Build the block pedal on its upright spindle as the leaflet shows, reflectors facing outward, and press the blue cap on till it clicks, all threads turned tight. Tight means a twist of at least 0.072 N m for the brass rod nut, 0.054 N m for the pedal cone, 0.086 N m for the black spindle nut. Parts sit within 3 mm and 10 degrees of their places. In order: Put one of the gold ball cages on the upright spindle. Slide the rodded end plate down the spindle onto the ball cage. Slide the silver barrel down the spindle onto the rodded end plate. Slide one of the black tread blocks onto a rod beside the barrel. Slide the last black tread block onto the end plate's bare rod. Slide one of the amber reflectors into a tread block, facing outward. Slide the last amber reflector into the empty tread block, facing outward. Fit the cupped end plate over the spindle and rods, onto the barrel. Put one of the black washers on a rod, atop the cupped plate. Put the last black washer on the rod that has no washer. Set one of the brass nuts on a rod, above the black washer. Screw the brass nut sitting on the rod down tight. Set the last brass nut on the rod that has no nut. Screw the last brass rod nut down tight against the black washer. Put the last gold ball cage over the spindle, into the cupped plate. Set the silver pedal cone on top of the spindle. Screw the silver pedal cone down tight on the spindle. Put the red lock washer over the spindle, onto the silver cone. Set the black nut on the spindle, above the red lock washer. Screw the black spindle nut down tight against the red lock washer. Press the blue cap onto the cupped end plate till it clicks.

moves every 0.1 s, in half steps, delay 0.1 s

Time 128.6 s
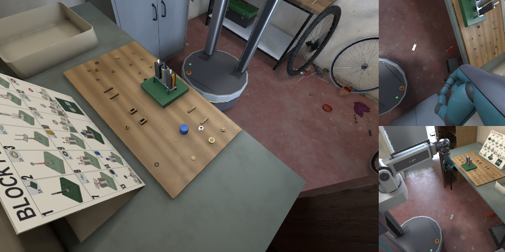C559 R510584461507568573460568439000t517540603i520552602m507534578r492530571l483531563e527530466

B480484500
B488490500
hold
hold
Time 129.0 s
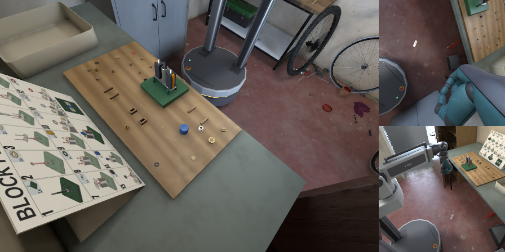C559 R509584471507568573460568439000t517540603i520552602m507534578r492530571l483531563e526530473

hold
hold
hold
hold
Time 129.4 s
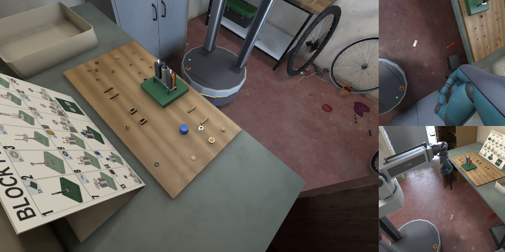C559 R509584470507568573460568439000t517540603i520552602m507534578r492530571l483531563e526530473

hold
Rt500502500i500499501
Rt501496506i498507510m500500501
Rt499481515i496526518m500501503r500500501
Rt498462518i495544516r499501503l500501502
Rt497457512i497543507m499502504l500500504
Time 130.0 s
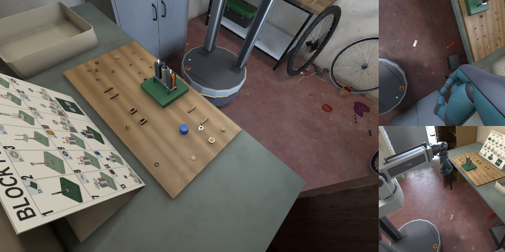C559 R509584470507568573460568439005t517530613i517566616m507534580r492530572l483531564e526530473

Rt499468505i500526500m499502506r499501503l500500505
Rt502483500r500501503l500500504
Rt502493500i500504499r500501503
Rt500497499i500503499l500501502
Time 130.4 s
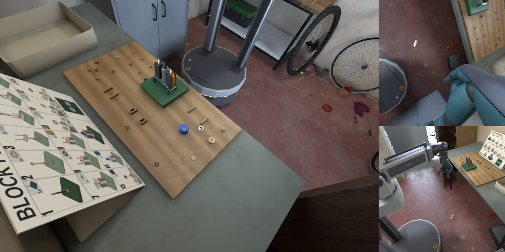C559 R509584470507568573460568439061t517492622i516601619m506536586r491531576l482531568e526530473

R500506496498502500500t498502499i500499500r500500501l500502502
R503518486494506502500t498506500i500495502
R508530474490512503500t499509500i500492502
R510540469488514503500t500510500i500492502
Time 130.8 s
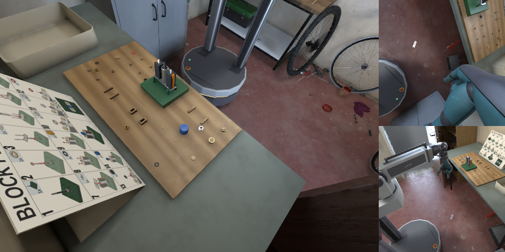C559 R510586468508570570457566439059t515494622i516600620m506537586r491532578l482532570e527532472

R512544465486516503500t500511500i500492502
R512548463482518505500t500511500
R515552461480520505500t499511500i499494501
R517556459480522505500t499509500i499493501
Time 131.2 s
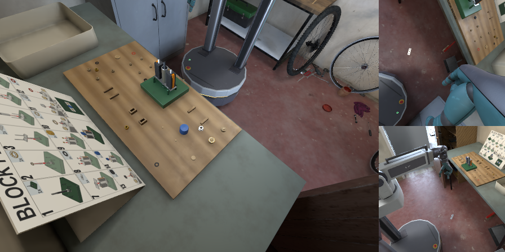C559 R513596460514578561447558438041t516507622i516591622m506537586r491532578l482532570e530539471

R517558457480522505500t500506500i500490501
R517560457478524507500t500504500i500489501
R517560459478524507500t500504500i500494500
R517560461476524506500t500504500i500496500
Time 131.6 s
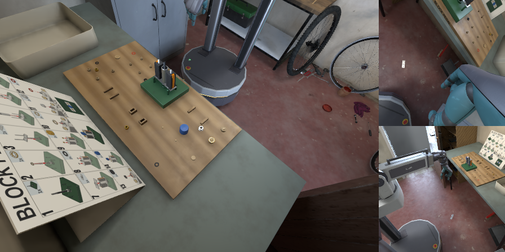C559 R518609451520586546435547440028t515515622i515580623m506537586r491532578l482532570e534549469

R517562461476526506500t500503500i500501500
R517562461474526506500t500499500i500501500
R516562465474526506500t500500499i500499500
R518560469474526506500t500501500i500500499
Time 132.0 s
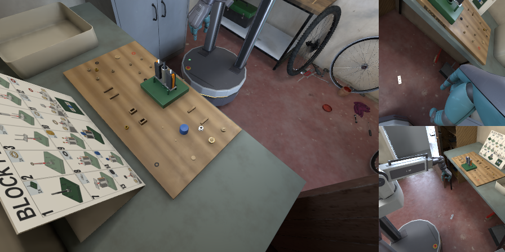C559 R522623442522594526422533447025t515518622i515579623m506537586r491532578l482532570e539561468

R516558473476526506500i500501500
R516556475476528506500i500499500
R515552479476528506500t500501500i500496500
R515548483476526506500t500506499i500491500m500499498r500499497l501499499
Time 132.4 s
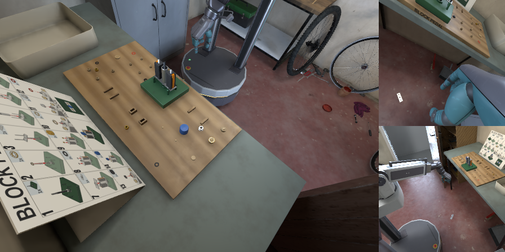C559 R525635435521598505411521459023t515519622i515579623m506537586r491532578l482532570e546572469

R513544489476524506500t500500499i499503500m500500501r500500499l501500501
R513542491478524507500t500499500i500502500m500500501
R512538495478524505500i500502500r500500501
R510534499478524505500i500499500
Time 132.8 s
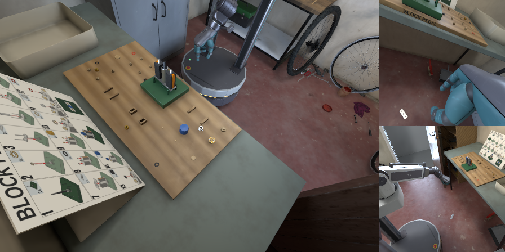C559 R528644432515598486405511472021t515520621i515577623m506536587r491532578l482532570e553582472

R510532503480524505500
R508528503482522505500
R508524505484520505500
R506520506484518505500
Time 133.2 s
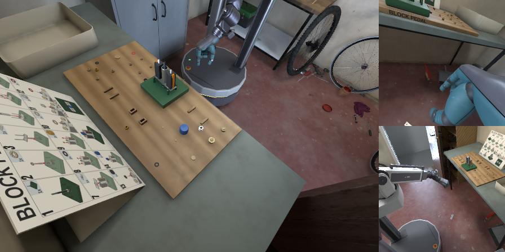C559 R530651432508595469401504487022t515519622i515576623m506536587r491531579l482532571e558590475

R506518506486516503500
R503516508488514503500
R502512506490512501500
hold
